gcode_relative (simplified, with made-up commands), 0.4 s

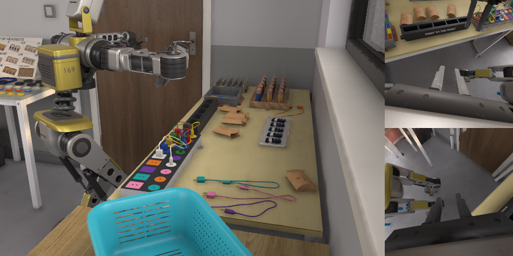R 311 -180 930, 0 63 -78, 100 0 0, 33. L 370 5 949, 0 -67 -74, -100 0 0, 22. Base. Camera -716 -1486 1320, 64 69 -34, 73 -68 0

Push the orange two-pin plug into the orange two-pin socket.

T1 G91 G1 X0.2 Y0.4 Z0.2
M100 (base) 120.9 5.5 4.7
